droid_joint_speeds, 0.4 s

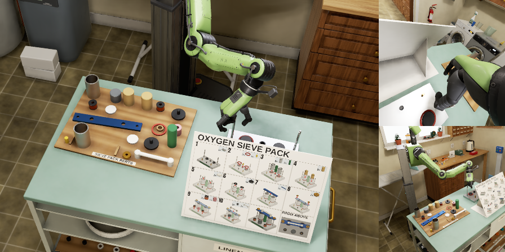R joints 34 44 74 -114 103, 476 -587 168, 18 -7 -98, -60 -80 -5, 35, tips 15 13 111, 15 82 112, 6 43 74, -10 40 66. Torso joints 757. Base. Camera 860 -1618 1500, -30 56 -78, 85 52 4

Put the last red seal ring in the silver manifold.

[0.01, 0.00, -0.01, 0.00, 0.00, 0.63, 0.000, 0.000, 0.000, 0.000, 0.000, 0.000, 0.000, 0.000, 0.000, 0.000, 0.000, 0.000, 0.000, 0.000, 0.000, -0.570]
